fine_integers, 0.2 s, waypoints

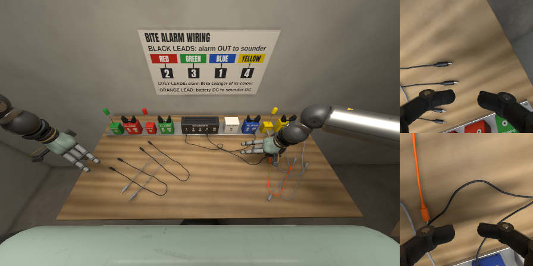R 457 -309 72, 17 9 -98, 21 97 13, 25, tips 0 -22 128, 23 103 129, 0 20 130, -23 103 129. L 428 520 127, 8 -13 -99, 64 77 -5, 24, tips 0 22 129, 23 -101 131, 0 -20 131, -23 -102 130. Base. Head 0 52. Camera 129 1 662, 62 0 -79, 0 -100 0
45696,-30933,7233,3288,29597,1680,2460,0,-2218,12844,2303,10257,12899,0,2012,13049,-2303,10268,12889,42805,52014,12742,10205,28429,-1491,2448,0,2188,12925,2303,-10058,13102,0,-2029,13076,-2303,-10160,13015,0,0,0,-15,9029

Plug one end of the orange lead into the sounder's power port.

44577,-35359,6179,4099,29360,835,2473,0,-2284,12895,2303,10264,12891,0,2013,13046,-2303,10253,12930,42797,51971,12779,10206,28428,-1478,2433,0,2176,12930,2303,-10374,12790,0,-2018,13085,-2303,-10289,12928,-2,-17,-3,-44,9040
